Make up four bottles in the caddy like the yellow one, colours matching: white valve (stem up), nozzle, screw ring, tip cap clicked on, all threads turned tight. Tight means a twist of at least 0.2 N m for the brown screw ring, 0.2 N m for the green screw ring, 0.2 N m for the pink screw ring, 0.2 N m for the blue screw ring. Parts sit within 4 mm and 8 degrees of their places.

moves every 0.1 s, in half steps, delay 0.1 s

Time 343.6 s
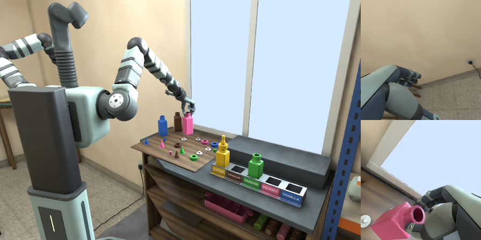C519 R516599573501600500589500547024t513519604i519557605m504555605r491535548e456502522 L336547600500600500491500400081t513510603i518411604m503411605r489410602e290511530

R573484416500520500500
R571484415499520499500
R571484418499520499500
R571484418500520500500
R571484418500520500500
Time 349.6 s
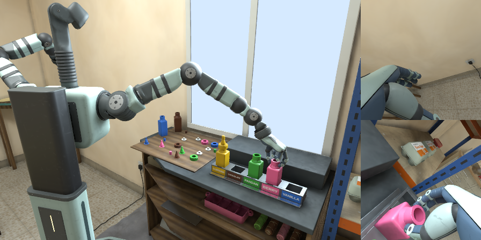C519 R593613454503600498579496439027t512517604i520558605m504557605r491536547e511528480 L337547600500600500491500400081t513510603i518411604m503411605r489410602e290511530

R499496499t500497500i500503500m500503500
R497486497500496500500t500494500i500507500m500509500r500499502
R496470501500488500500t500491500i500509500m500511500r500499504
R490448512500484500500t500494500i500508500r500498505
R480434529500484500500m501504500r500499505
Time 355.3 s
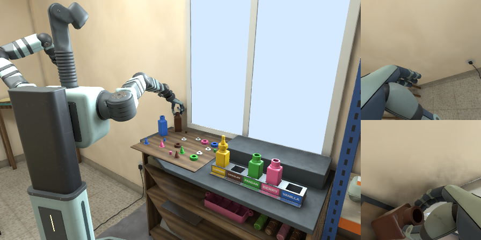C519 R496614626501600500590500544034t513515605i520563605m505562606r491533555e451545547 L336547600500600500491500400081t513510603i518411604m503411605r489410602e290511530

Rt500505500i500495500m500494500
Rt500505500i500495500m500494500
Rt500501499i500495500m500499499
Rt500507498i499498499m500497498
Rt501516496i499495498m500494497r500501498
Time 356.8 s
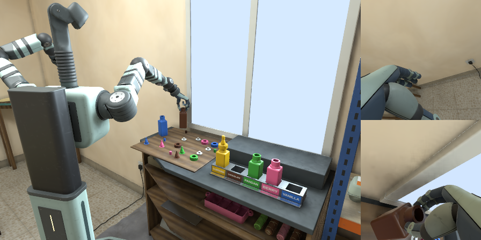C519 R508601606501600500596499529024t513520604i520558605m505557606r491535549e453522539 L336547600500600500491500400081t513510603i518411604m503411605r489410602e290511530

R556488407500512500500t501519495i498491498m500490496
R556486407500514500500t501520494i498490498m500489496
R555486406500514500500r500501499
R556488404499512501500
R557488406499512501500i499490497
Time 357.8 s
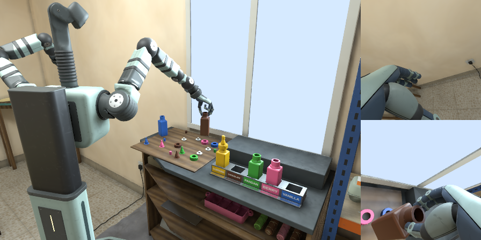C519 R537595559501600499600499507024t513520604i520557605m505556605r491536547e465504521 L336547600500600500491500400081t513510603i518411604m503411605r489410602e290511530

R555488406500512500500
R556486407500512500500
R556486407500512500500
R556486407500514500500
R554488409500514500500
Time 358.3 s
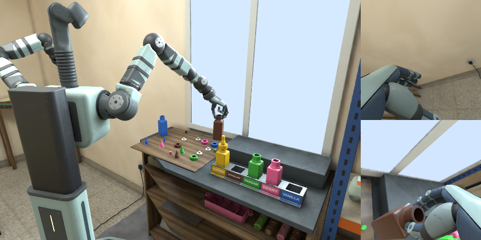C519 R552591534501600499600499496024t513520604i520557605m505556605r491536547e474500510 L336547600500600500491500400081t513510603i518411604m503411605r489410602e290511530

R554486409499512499500
R553486407499512499500
R550486407500512500500
R546488403500512500500
R538488400500512500500
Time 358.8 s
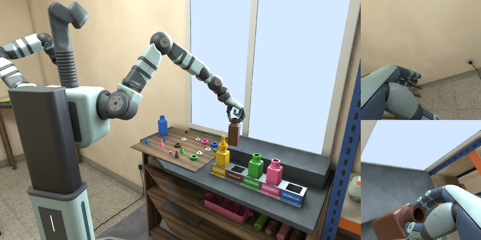C519 R566588510501600498599499484024t513520604i520557605m505556605r491536547e483500499 L337547600500600500491500400081t513510603i518411604m503411605r489410602e290511530

R519490397499514499500e508496473
R497494399499514499500e493494495
R474512407499512499500e488498517
R459532421501512499500e495504521
R468548448501514499500e509512516
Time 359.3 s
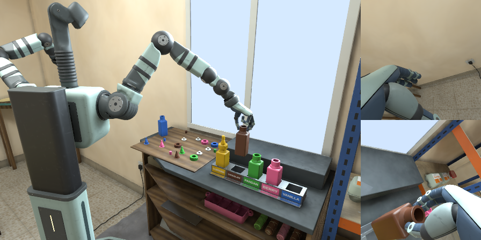C519 R566590482502600498596498471024t513520604i520557605m505556605r491536547e484499495 L337547600500600500491500400081t513510603i518411604m503411605r489410602e290511530

R484556474500514500500e524522511
R495550491499512501500e525524512
R500536497500510500500e519520515
R500518500500508500500e511512509
Re503506503
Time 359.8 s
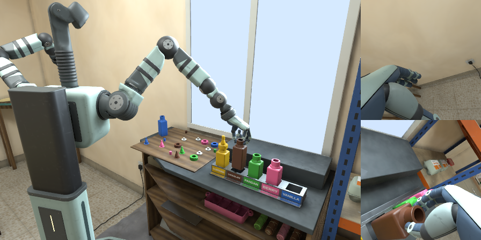C519 R564601479501600498592498461024t513520604i520557605m505556605r491536547e489504497 L337547600499600500491500400081t513510603i518411604m503411605r489410602e290511530

hold
hold
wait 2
R497500500
R496498501
hold
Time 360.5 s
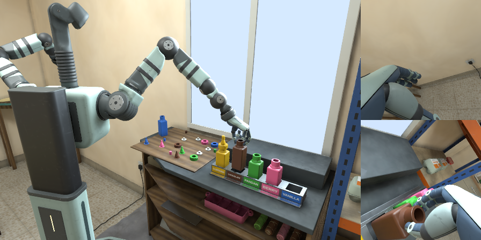C519 R564601479501600498592498461024t513520604i520557605m505556605r491536547e489504498 L337547600500600500491500400081t513510603i518411604m503411605r489410602e290511530

hold
hold
R497504500501498499500
R496510501500496497500
R496516498
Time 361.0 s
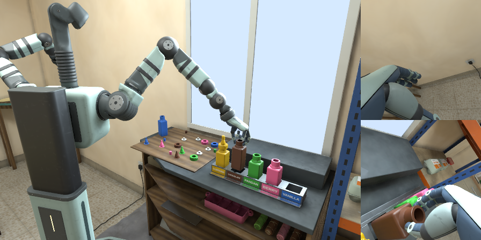C519 R563602479502600498592498462024t513520604i520557605m505556605r491536547e489504498 L337547600500600500491500400081t513510603i518411604m503411605r489410602e290511530

R497520497
R499526499
R499530499
R499530499
R499526499
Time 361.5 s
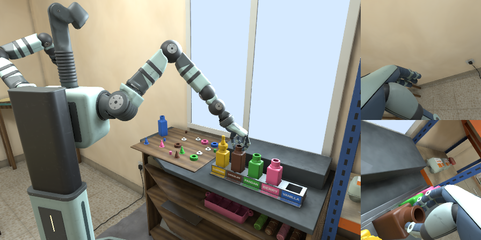C519 R563610479502600498593497463024t513520604i520557605m505556605r491536547e493509499 L337547600500600500491500400081t513510603i518411604m503411605r489410602e290511530

R500520497
R499514499
R499506499
hold
Rt501521494i498490497m501490496
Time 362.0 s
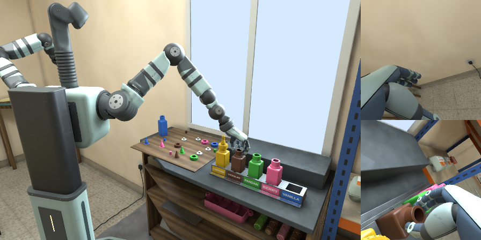C519 R563613479502600498593497463024t513520604i520557605m505556605r491536547e495511499 L336547600500600500491500400081t513510603i518411604m503411605r489410602e290511530

hold
Rt500516496i499492498m500492497
Rt500506499i500497499m499497499
R499500499500502500500t501500500i501500500m499500500
Rt500499500i500501500m500501500
R499500499500504500500i500501500m500501500
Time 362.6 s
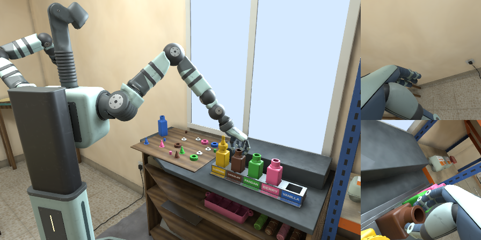C519 R563613479502600497592497462027t512518605i520558605m505558606r491536547e495511499 L337547600500600500491500400081t513510603i518411604m503411605r489410602e290511530

Rt500499500i499501500m500501500
R500498500t500498500i500503500m500503500
R501490504500494500500t500494500i500507500m500508500r500499502
R507480513500486500500t500492500i500510500m500510500r500498505
R520476533500480500500t500493500m500508500r500498506
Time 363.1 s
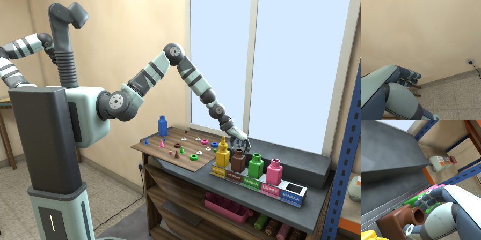C519 R564611481502600497594497465040t512513605i520565605m505565606r491535549e494510499 L337547600499600500491500400081t513510603i518411604m503411605r489410602e290511530

R532476558500480500500r500499505
R521480581501480501500r500500504
R501484595501480501500
R468488592500480500500
R442492584500480500500r500500501
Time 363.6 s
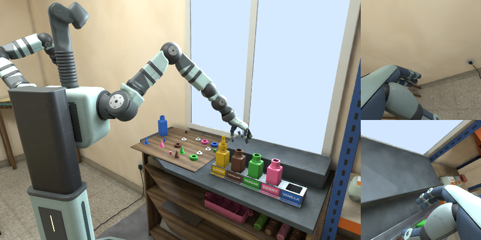C519 R566607502502600498599498483048t512509605i520570605m505570606r491534555e490509505 L337547600499600500491500400081t513510603i518411604m503411605r489410602e290511530

R423494576501480499500
R417496572501480499500
R414498569501480501500
R415500568501480501500
R417500569500480500500
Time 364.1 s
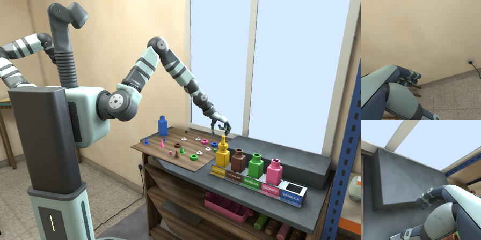C519 R544606522502600499600498502048t512509605i520570605m505570606r491534555e475503513 L336547600500600500491500400081t513510603i518411604m503411605r489410602e290511530

R417500569500480500500
R415500568501480501500
R417498566501480501500
R417498566500480503500
R418500565499480501500
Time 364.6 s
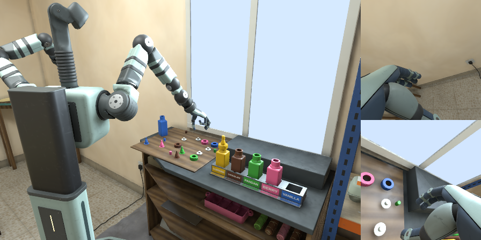C519 R521606541501600499598499521048t512509605i520570605m505570606r491534555e458501520 L336547600500600500491500400081t513510603i518411604m503411605r489410602e290511530

R430500557500480500500
R447500543501482501500
R472500523501488501500
R491500505
hold
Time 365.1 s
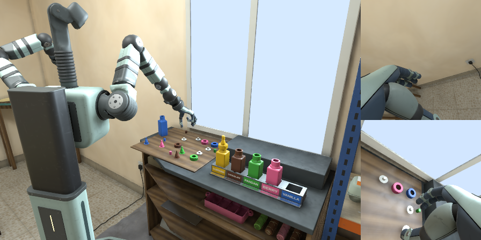C519 R509607551501600499594499533048t512509605i520570605m505570606r491534555e450501522 L336547600500600500491500400081t513510603i518411604m503411605r489410602e290511530

hold
hold
R501498499
B498496500
B492485499
B484472498
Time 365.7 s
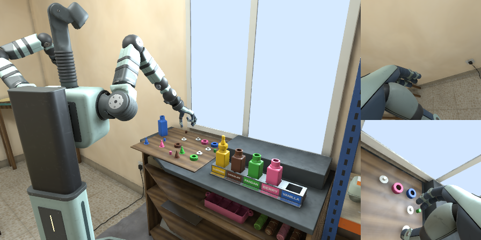C519 R510606551501600499594499533048t512509605i520570605m505570606r491534555e452501520 L337548600500600500491500400081t513510603i518411604m503411605r489410602e292511528

B480464498
B480465498
B486474498
hold
hold
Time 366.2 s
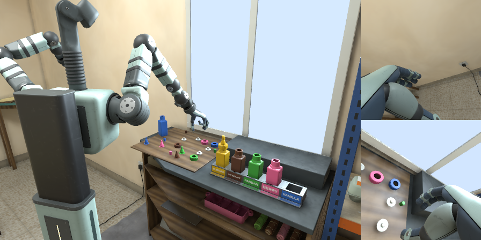C519 R525607535500600500595500532048t512509605i520570605m505570606r491534555e464501508 L353546585499600501490501401081t513510603i518411604m503411605r489410602e304511518

hold
hold
hold
hold
hold
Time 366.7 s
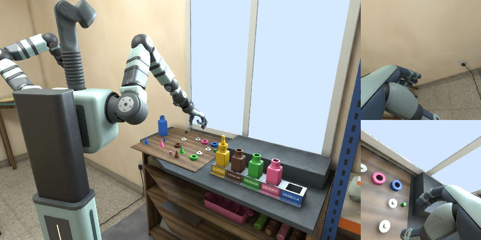C519 R523606538501600499594499533048t512509605i520570605m505570606r491534555e463501508 L350548588500600500490500400081t513510603i518411604m503411605r489410602e303511518

hold
hold
hold
R487498515500498500500
R473500536500494500500
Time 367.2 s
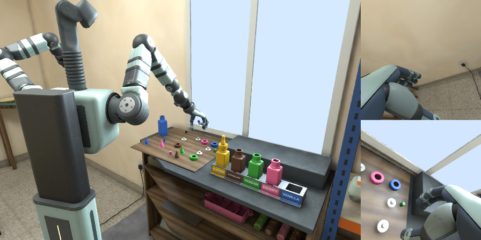C519 R523607538501600499595499533048t512509605i520570605m505570606r491534555e463501509 L351548587500600500490500400081t513510603i518411604m503411605r489410602e304511518

R455500561500492500500
R443500577500494500500e477512513
R436500584500494500500e491510511
R437500585500494500500e497512514
R439500584500494500500e501518518
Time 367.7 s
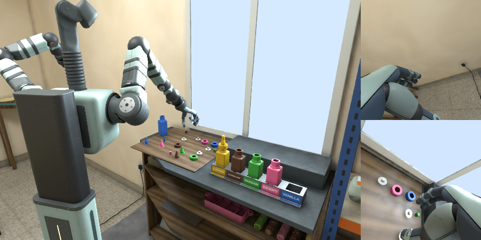C519 R511607555501600499592499538048t512509605i520570605m505570606r491534555e458503511 L351548587500600500490500400081t513510603i518411604m503411605r489410602e304511518

R439500584501492501500e495522524
R439500584501492501500e495528527
R439500584501494499500e497534530
R439500584500494500500e495540532
R439498584500492500500e489546535
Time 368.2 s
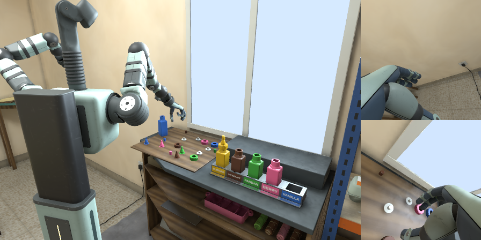C519 R492607581501600500590499544048t512509605i520570605m505570606r491534555e456512519 L351547587500600500490500400081t513510603i518411604m503411605r489410602e304511518

R439498584501492501500e486552538
R439500581501492501500e484560539
R446500574501494499500e480564535
R452500563501494499500e480566532
R463498548501492501500
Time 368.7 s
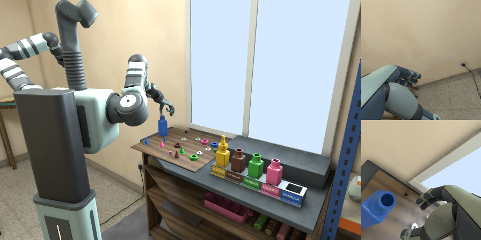C519 R476608602501600499587499549048t512509605i520570605m505570606r491534555e451527528 L351547587500600500490500400081t513510603i518411604m503411605r489410602e304511518

R476498533501492501500
R490498515
R497498503
hold
hold
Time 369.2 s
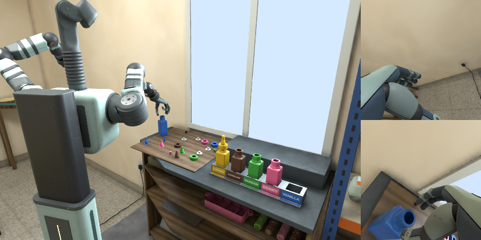C519 R471608609501600500585500553048t512509605i520570605m505570606r491534555e449531530 L351547587500600500490500401081t513510603i518411604m503411605r489410602e304511518

hold
hold
R503498494
R506498492
hold
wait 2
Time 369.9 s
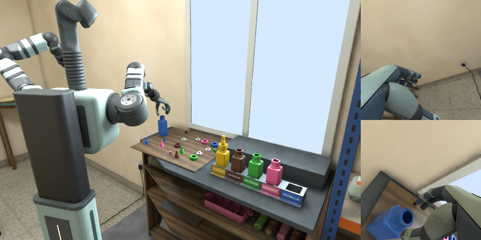C519 R472607608500600500585500553048t512509605i520570605m505570606r491534555e450531530 L351547587500600500490500400081t513510603i518411604m503411605r489410602e304511518

R501516499t500502500i500497500m501497500
R500530500t500504500i500495500m501495500
R500532500t500504500i500495500m500495500
R500522497t500504500i500495500m500494500
R502510496t500504500i500495500m500494500
